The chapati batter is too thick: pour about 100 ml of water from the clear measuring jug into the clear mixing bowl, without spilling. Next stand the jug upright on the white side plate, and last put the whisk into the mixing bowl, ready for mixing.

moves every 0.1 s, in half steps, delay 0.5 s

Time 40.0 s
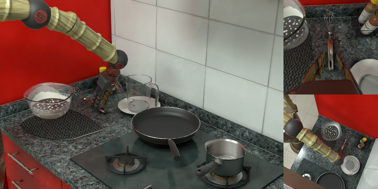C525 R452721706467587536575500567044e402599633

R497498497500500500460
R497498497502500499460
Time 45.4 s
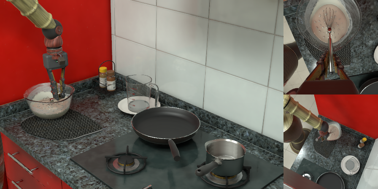C525 R412694673503600494586500551015e358556617

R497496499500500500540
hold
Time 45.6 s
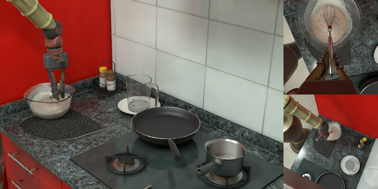C525 R412694673503600494586500550015e358556617

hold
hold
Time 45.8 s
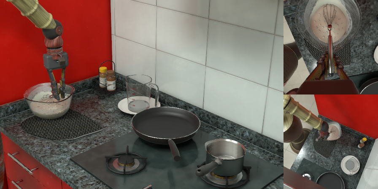C525 R412694673503600494586500550015e358556617

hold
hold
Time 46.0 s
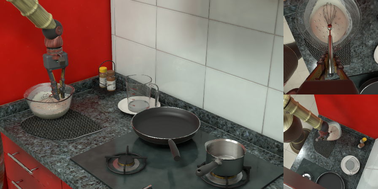C525 R412694673503600494586500550015e358556617

hold
hold
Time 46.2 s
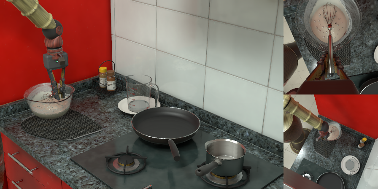C525 R412694673503600494586500550015e358556618

hold
hold
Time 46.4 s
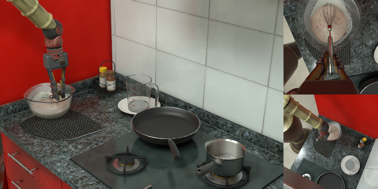C525 R412694673503600494586500550024e358556618

R498494496
R497482499
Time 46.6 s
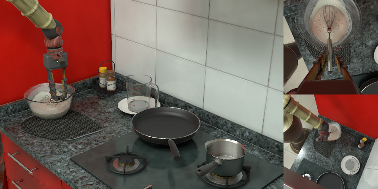C525 R412694673503600494586500550041e358556618

R496464500
R494442500
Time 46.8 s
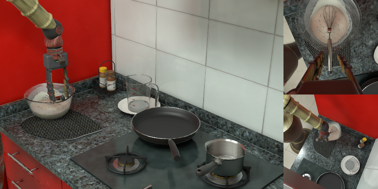C525 R412694673503600494586500550055e358556617

R492426497500500500509
R489412494
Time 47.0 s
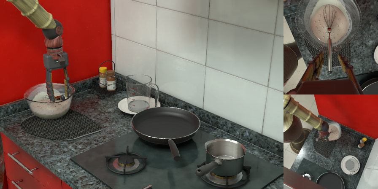C525 R412694673503600494586500550055e358556617

R485410489500500500515
R486412486
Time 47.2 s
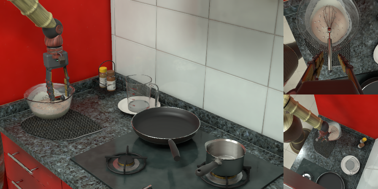C525 R412691673503600494586500550055e357554616

R486422486498500501515
R489442489
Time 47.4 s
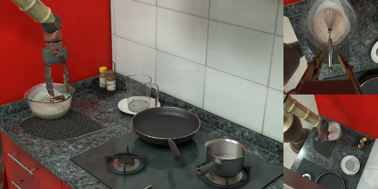C525 R412682673504600494586500550055e355551614

R492460492
R495480493
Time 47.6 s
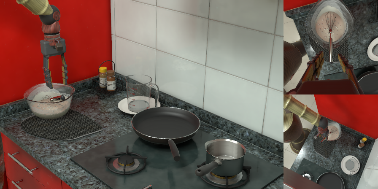C525 R410675672504600495586499550058e351547610

R497490497
Re497516497
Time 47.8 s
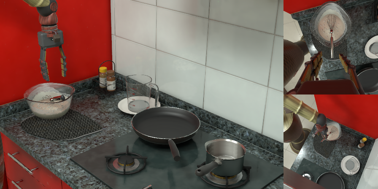C525 R409665671504600495586499550073e348543606

Re497516497
hold
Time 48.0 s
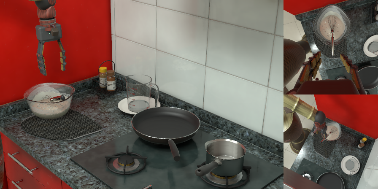C525 R408663670504600494586500550073e347542605

hold
hold
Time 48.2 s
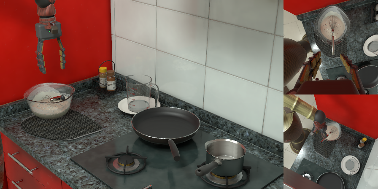C525 R408662670503600494586500550073e347542604

hold
hold
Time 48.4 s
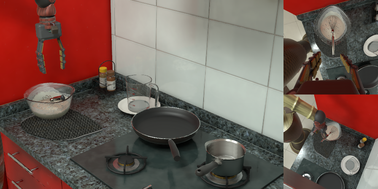C525 R408662670504600494586500550073e346543604

hold
hold
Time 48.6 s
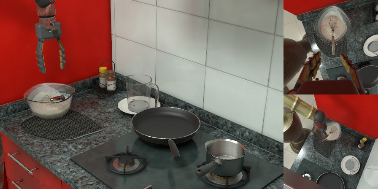C525 R408662670504600494586500550073e346543604

hold
hold
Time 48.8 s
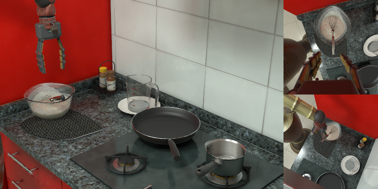C525 R408662670504600494586500550073e346543604

hold
hold
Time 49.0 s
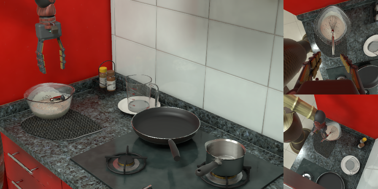C525 R408662670504600494586500550073e346543604

hold
hold
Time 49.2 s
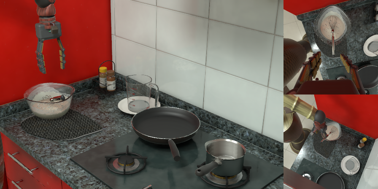C525 R408662670504600494586500550073e346543604

hold
hold
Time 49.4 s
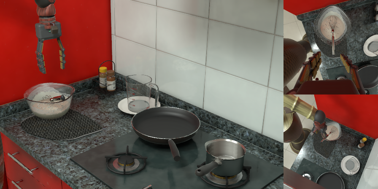C525 R408662670504600494586500550073e346543604

hold
hold
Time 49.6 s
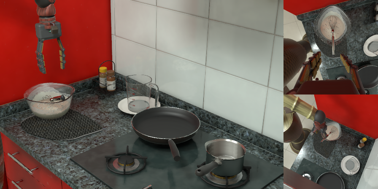C525 R408662670504600494586500550073e346543604

hold
hold
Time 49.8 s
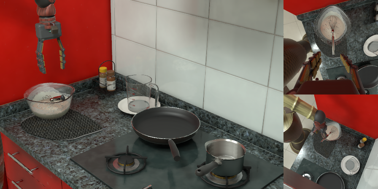C525 R408662670504600494586500550073e346543604

done
